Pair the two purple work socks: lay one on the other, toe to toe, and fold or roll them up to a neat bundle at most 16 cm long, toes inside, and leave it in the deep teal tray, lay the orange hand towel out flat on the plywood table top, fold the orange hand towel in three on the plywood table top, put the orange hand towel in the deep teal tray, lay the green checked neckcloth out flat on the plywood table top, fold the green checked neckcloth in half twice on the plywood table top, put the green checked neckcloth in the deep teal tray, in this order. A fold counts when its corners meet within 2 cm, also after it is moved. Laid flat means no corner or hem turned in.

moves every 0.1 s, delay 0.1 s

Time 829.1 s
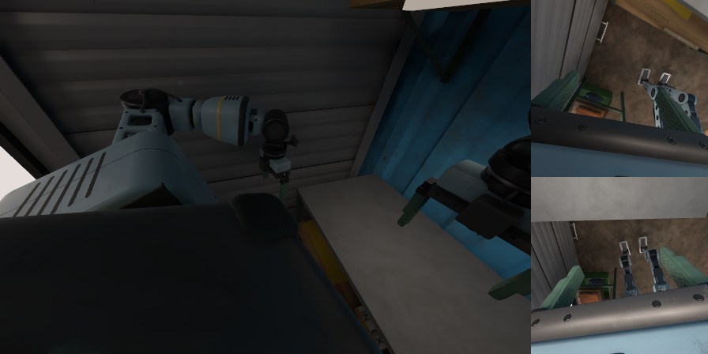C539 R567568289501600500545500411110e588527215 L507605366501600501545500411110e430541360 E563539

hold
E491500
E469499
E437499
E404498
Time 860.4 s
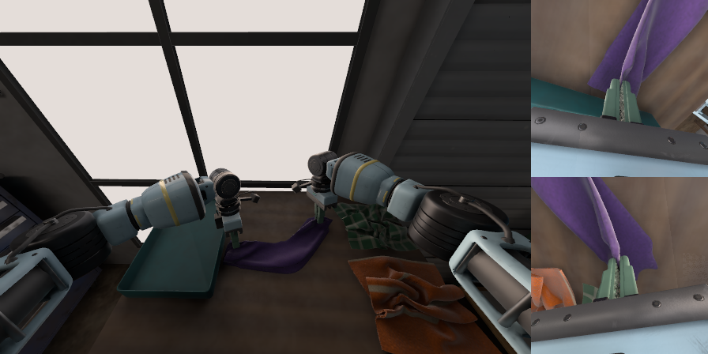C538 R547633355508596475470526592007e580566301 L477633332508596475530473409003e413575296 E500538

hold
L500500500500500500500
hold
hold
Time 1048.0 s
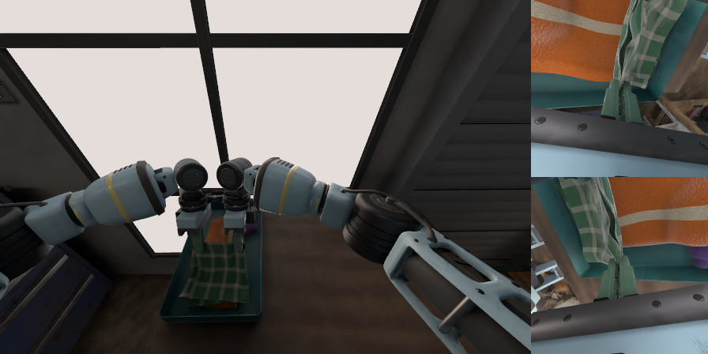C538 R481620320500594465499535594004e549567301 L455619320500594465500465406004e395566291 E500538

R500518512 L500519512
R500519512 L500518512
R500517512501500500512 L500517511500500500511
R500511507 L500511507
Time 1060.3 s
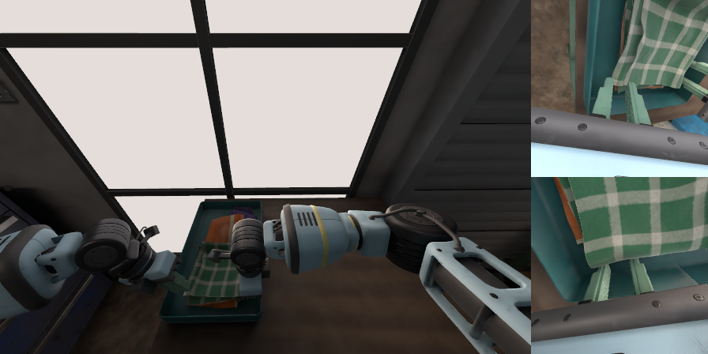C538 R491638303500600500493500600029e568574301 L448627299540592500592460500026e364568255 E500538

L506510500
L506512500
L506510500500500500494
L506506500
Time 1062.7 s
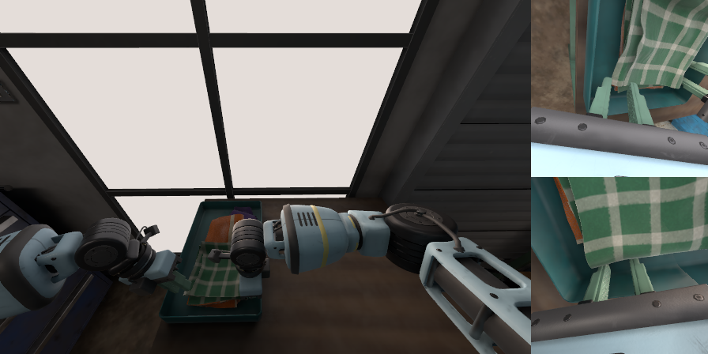C538 R491638303500600500493500600029e568574301 L448626300539592500592461500024e363568255 E500538

L495471500
L497468500
L499479500
L500493500
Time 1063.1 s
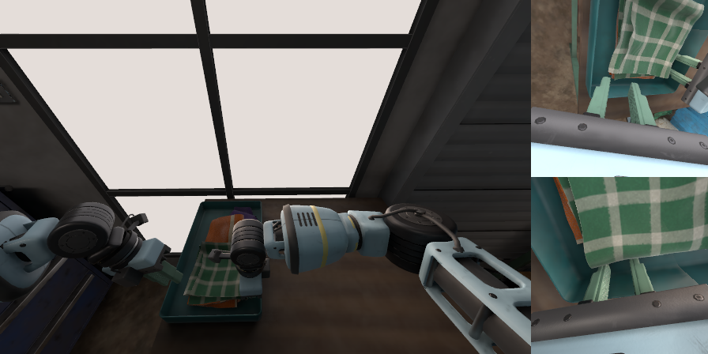C538 R491639303500600500493500600029e568574301 L445615300539592501592461500028e362563253 E500538

hold
hold
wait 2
R500501500 L500501500
Re499498499 L500502500e501496500
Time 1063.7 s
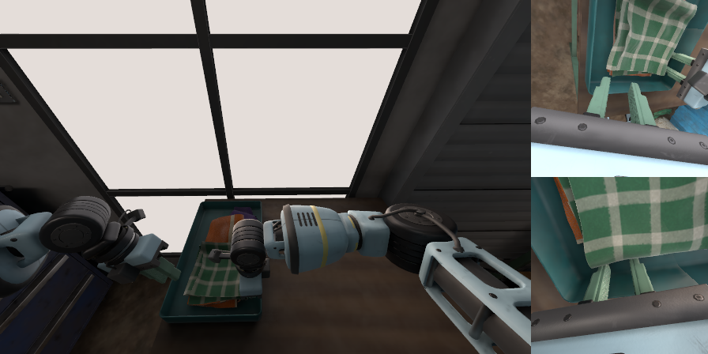C538 R491639303500600500493500600029e568574301 L445613300539592500592461500028e361562254 E500538

R500502499e498494496 Le501492499
Re498490494 Le502489498
Re497488492 Le503488498
Re496487490 L500502499e504486497
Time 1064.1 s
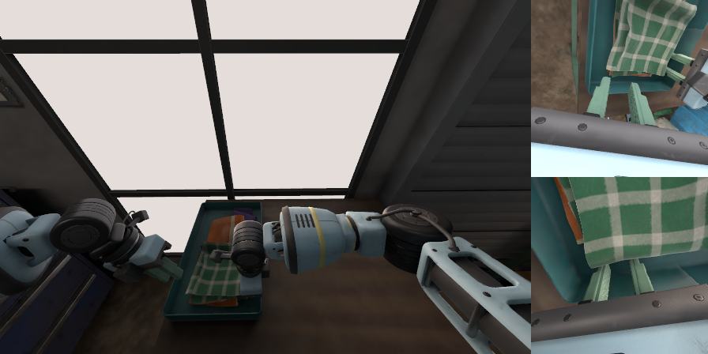C538 R491643305500600500493500600029e568575301 L445616302539592500592461500028e362563255 E500538

Re496485488 Le504484497
Re495485488 Le505485497
R500501500e495487488 Le505487497
R500500500e495489489 L500500500e504488497
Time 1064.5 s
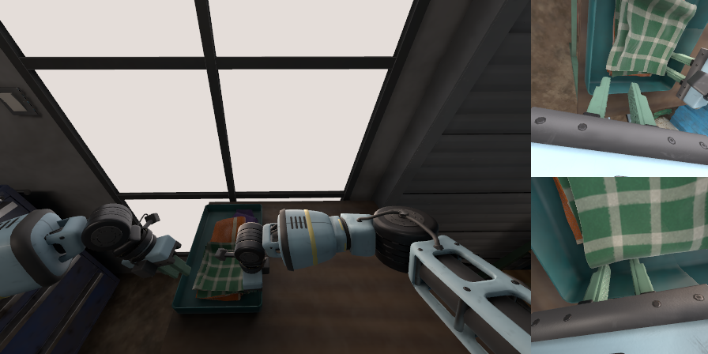C538 R491653312500600500493500600029e566579303 L445627308539592500592461500028e364567261 E500538

R500499500e496491491 L500499500e503491498
R500499500e498494495 L499499500e502495498
R500500500
L500500500
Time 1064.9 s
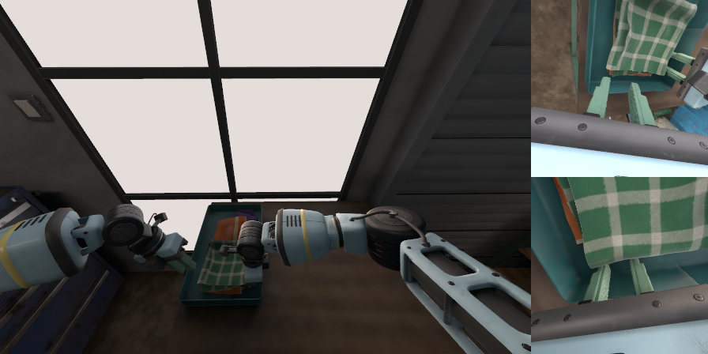C538 R491659318500600500493500600029e564581305 L445632314539592500592461500028e365569265 E500538

hold
hold
hold
L499500499506510506500
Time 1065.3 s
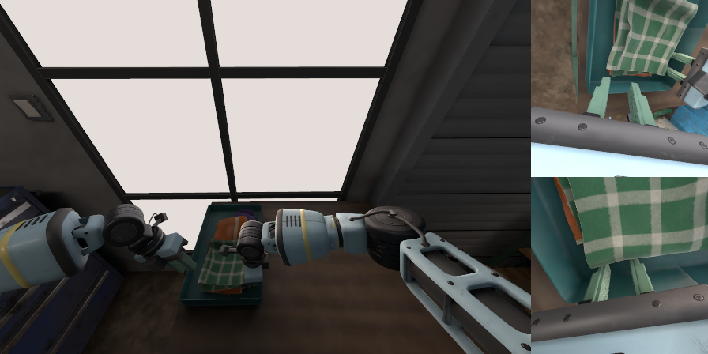C538 R491659317500600500493500600029e564581305 L445632314539592500592461500028e365569265 E500538

L499501498513520513500
L499502497516524515500
L499502497516524515500
L499502497515524516500
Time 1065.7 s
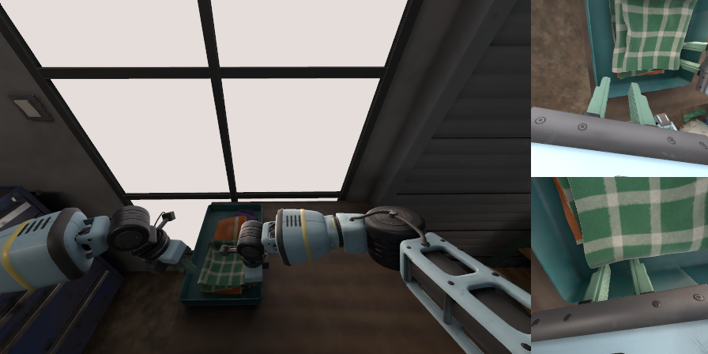C538 R491659317500600500493500600029e564581305 L445633313526596507594476474028e366569268 E500538

L499501498515523516500
L498502498515523515500
L499502498515523515500e504500506
L499502497516524515500
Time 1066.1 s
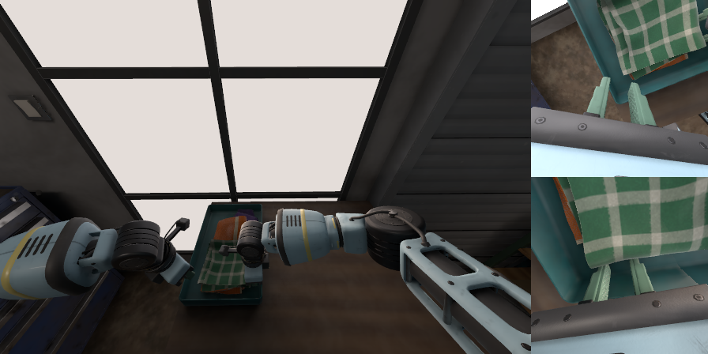C538 R491658317500600500493500600029e564581305 L444634312509597523580507440028e369570271 E500538

L499501498516524515500
L499504502515523515500
L499503507515523515500
L498504509515523515500
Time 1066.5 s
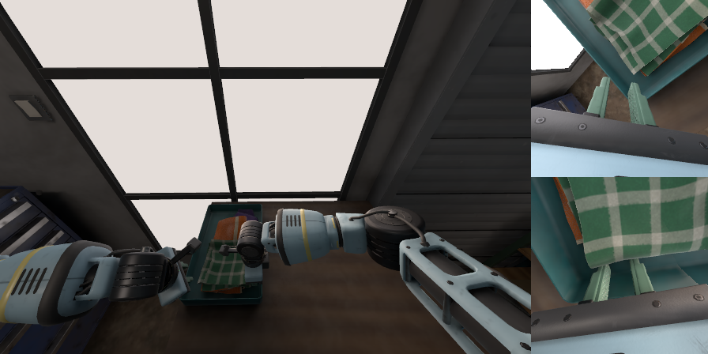C538 R491659318500600500493500600029e564581305 L444635312499590544550539422028e370572273 E500538

L499505508515523515500e501504500
L499509503514521514500e500505498
L499512496512518512500e499508495
L499515488507511507500e499510493
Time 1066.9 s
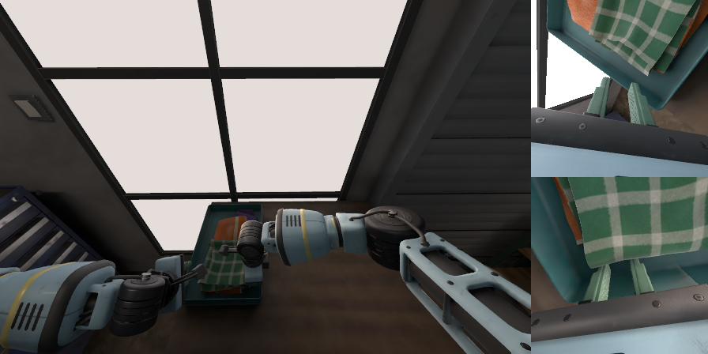C538 R491659318500600500493500600029e564581305 L444638315498577563511563423028e371574272 E500538

L500515485503504502500e500511494
L500509490e500507497
L500504496
hold
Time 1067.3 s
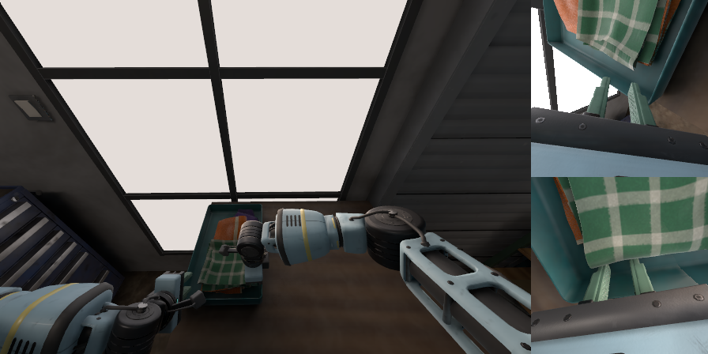C538 R491659318500600500493500600029e564581305 L443643310500573568500568427028e371578270 E500538

hold
L500506505
L500512510
L501514512
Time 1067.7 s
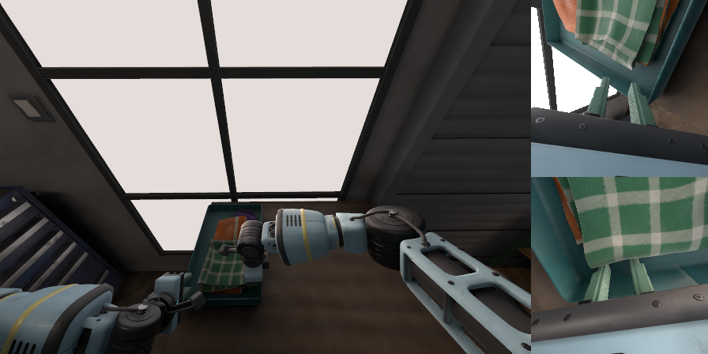C538 R491658318500600500493500600029e564580305 L443644310500573568500568427028e371578270 E500538

L501514512
L500514512
L500513511
L500508507
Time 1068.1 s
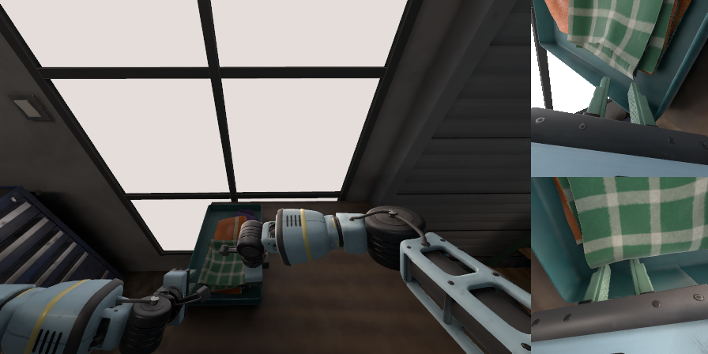C538 R491658317500600500493500600029e564580305 L444651315500573568500568427028e373580272 E500538

hold
hold
hold
hold
L500500500497500500510
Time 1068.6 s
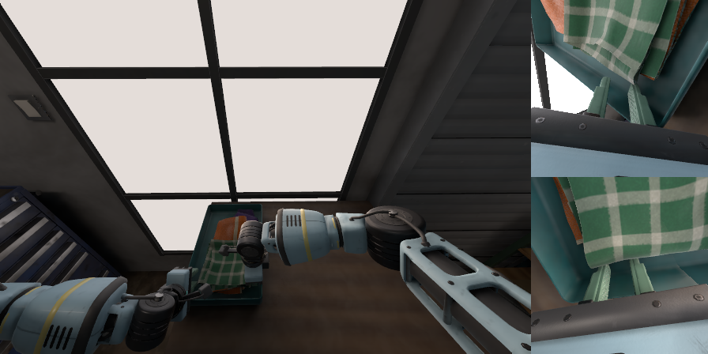C538 R491658318500600500493500600029e564580305 L444653317500573568500568427028e374581273 E500538

L501500501495500500518
L502500502495500500500
L503500501496500500500
L504500501
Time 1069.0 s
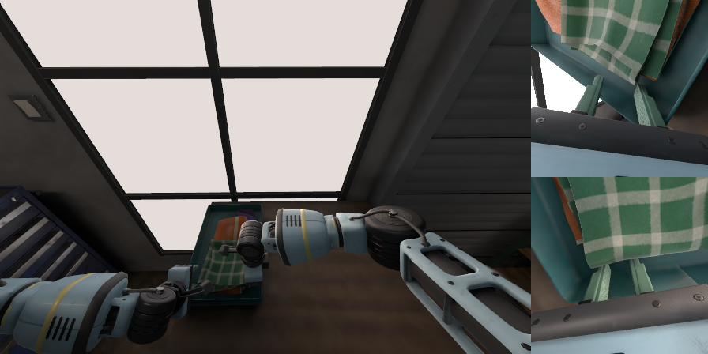C538 R491658318500600500493500600029e564580305 L444653318500577564500564423046e374579274 E500538

L506500500499499500500
L507500500
L507500500500500500500
L504500500
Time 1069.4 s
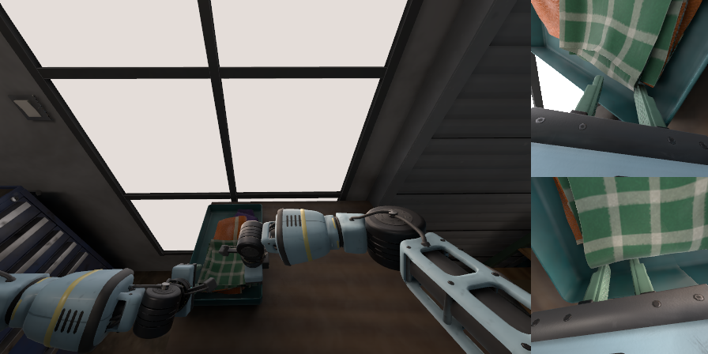C538 R491658317500600500493500600029e564580305 L446653318499578563501563422046e376580276 E500538

hold
hold
L500498499500500500493
L500496498500500500485e500496502
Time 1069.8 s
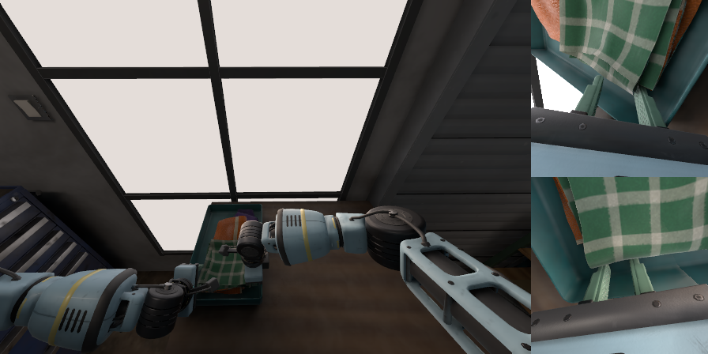C538 R491658317500600500493500600029e564580305 L448653318500578563500563422046e377581276 E500538

L500496498
L501497497500501500493
L500499497
L500500497500500500492
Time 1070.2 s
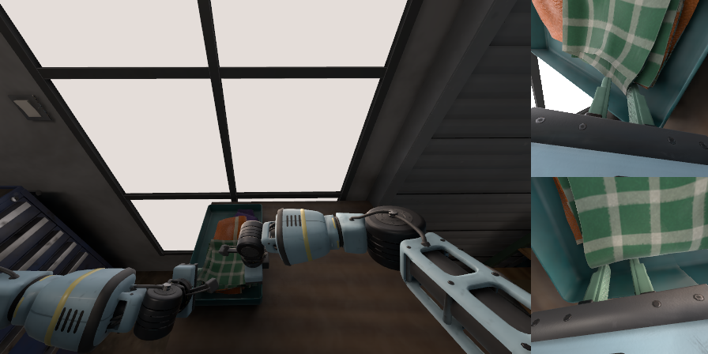C538 R491658318500600500493500600029e564580305 L448651317500578563500563422024e376580277 E500538

L500501497
L501501497
hold
hold
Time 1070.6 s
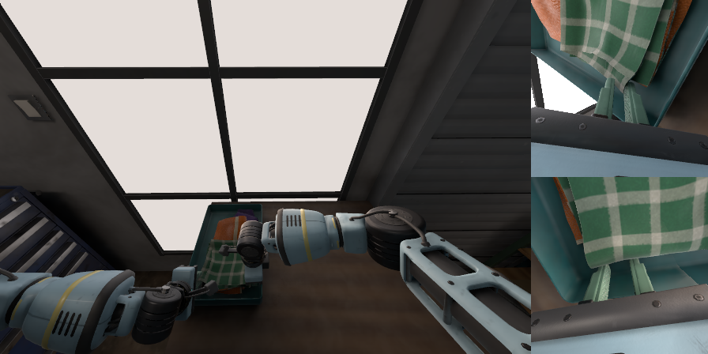C538 R491658318500600500493500600029e564580305 L448651316500578563500563422016e376580276 E500538

hold
L500500499501500500494
L500501498501500500491
L500502498
L500501498500500500497
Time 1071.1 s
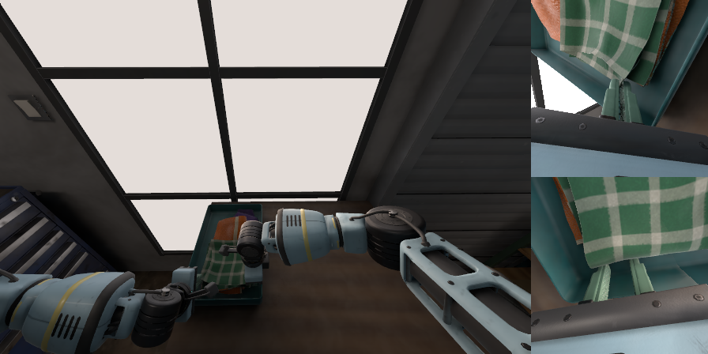C538 R491658318500600500493500600029e564580305 L448652315500577563500563423004e376580276 E500538

hold
L500500500500500500504
L500500500500500500495
hold
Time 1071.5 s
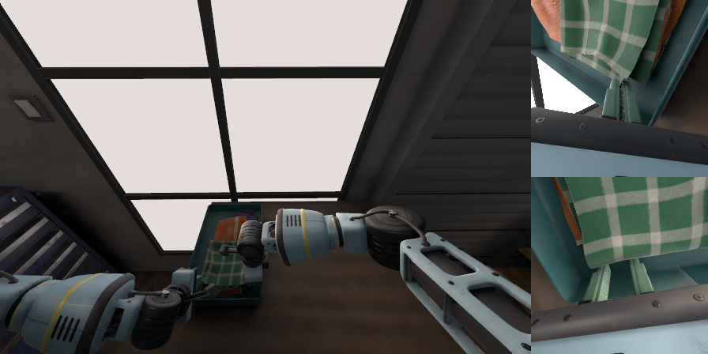C538 R491658318500600500493500600029e564580305 L448652314500577563500563423003e376581276 E500538

L500500500
hold
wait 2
L501499498
L502499496
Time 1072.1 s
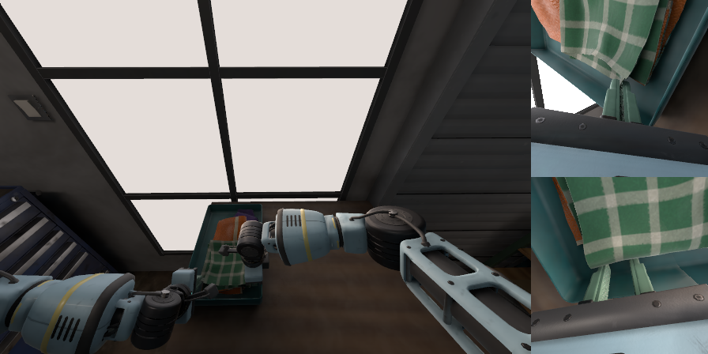C538 R491658318500600500493500600029e564580305 L448652314500577563500563423002e376581276 E500538

L502499495
L502499495
L503499495499500500500
L504500495
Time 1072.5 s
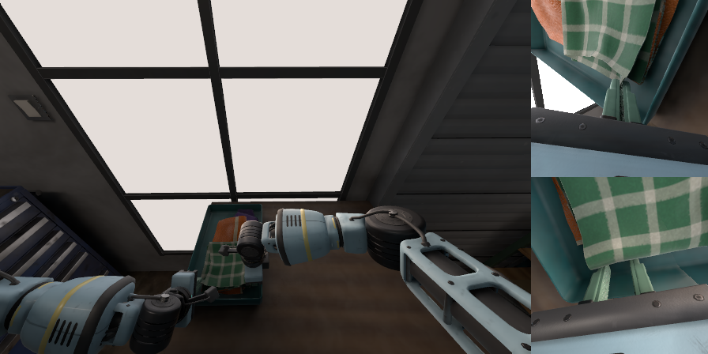C538 R491658318500600500493500600029e564580305 L449651312500578563500563422002e377581276 E500538

L504500495
L503500496
L502500498
hold
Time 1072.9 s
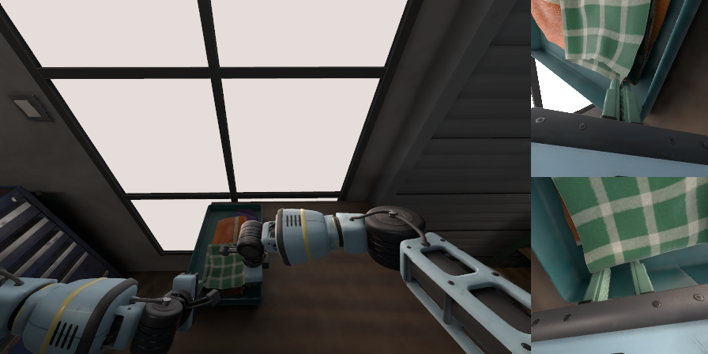C538 R491658318500600500493500600029e564580305 L450651311500578563500563422002e377582276 E500538

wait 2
R499499500
R498498500
R497497500
R497497500
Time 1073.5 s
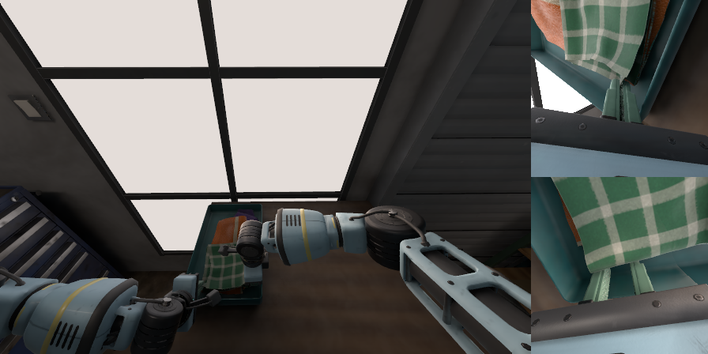C538 R490658318500600500493500600029e564580305 L450651310500578563500563422002e378583276 E500538

R498498500
R499499500
hold
hold
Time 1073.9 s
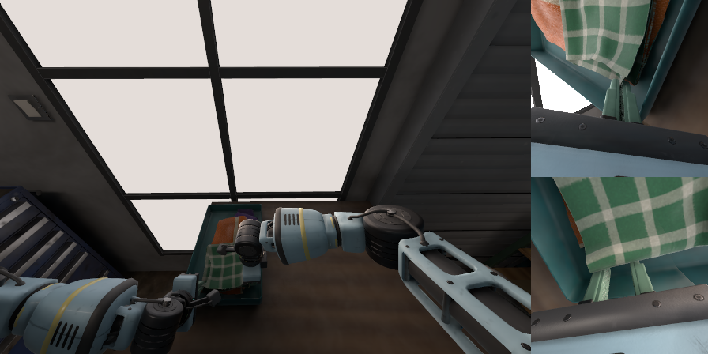C538 R489657317500600500493500600029e563580305 L450651311500578563500563422002e378583276 E500538

L500498501500500500510
L500497502501500500512
L500497503
L500497502
L500496498
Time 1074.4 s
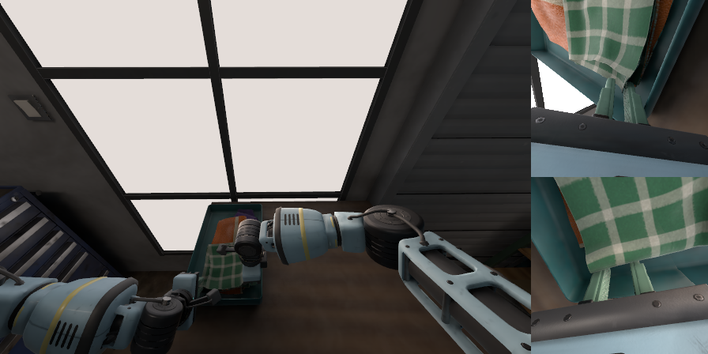C538 R489657317500600500493500600029e563580305 L450650311500577563500563423014e378582276 E500538

L500495494500500500504
L499493492
L499490493500500500506
L498486494
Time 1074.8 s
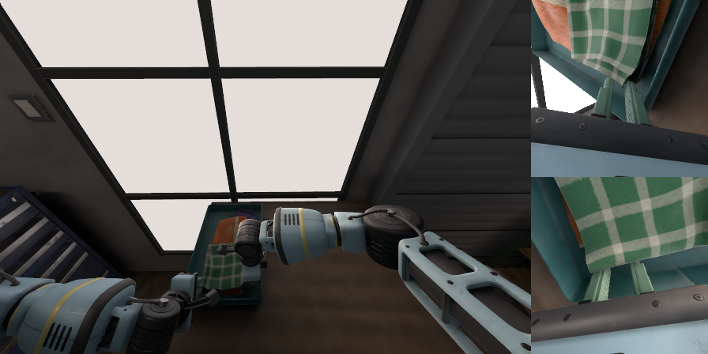C538 R489657317500600500493500600029e563580305 L450648309500577563500563423018e377582276 E500538

L497483495500500500504e495490500
L495481503
L494481510
L495486504
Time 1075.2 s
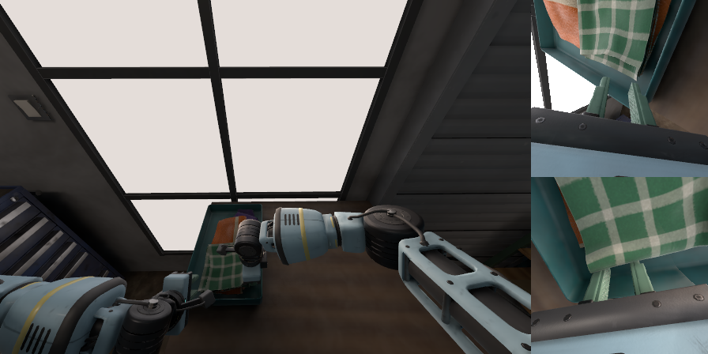C538 R489657317500600500493500600029e563580305 L449641308500577563500563423028e374578275 E500538

L497493495
hold
L500500498
hold
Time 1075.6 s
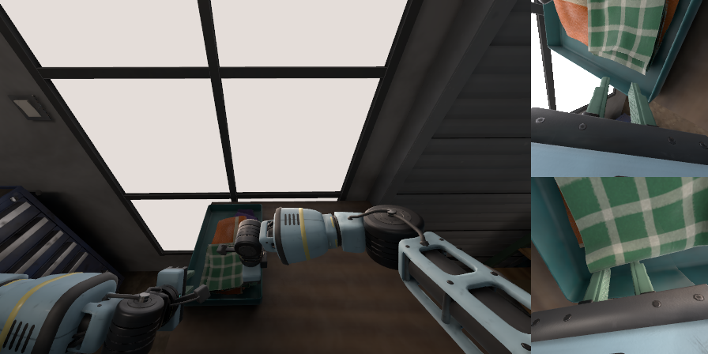C538 R489657317500600500493500600029e563580305 L447637308500577563500563423028e373575274 E500538

hold
L500500505
L500499510
R502500500 L500498511
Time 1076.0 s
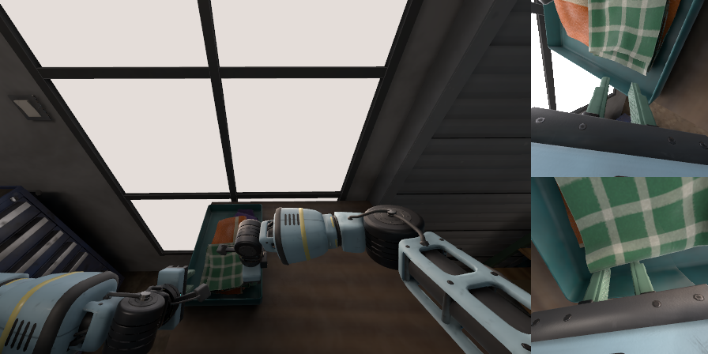C538 R489657317500600500493500600029e563580305 L447637309500577563500563423028e373575274 E500538

R503500500 L500497510499499500500
R505497500 L501496505496496497500
R505493500 L502495501493492493500
R504488500 L502497494488486488500
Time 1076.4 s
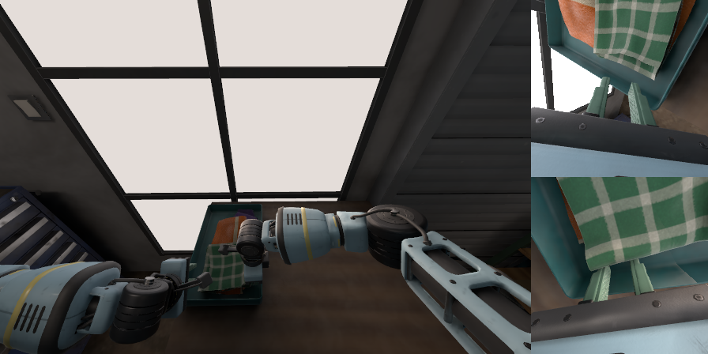C538 R491656317500600500493500600029e565580305 L448636312500580560505560420028e373574275 E500538

R501484500 L503499490483481483500
R500483500 L503500493481479481500e493490493
R500483500 L503500500481479481500e493489494
R500484500 L503500504481479481500
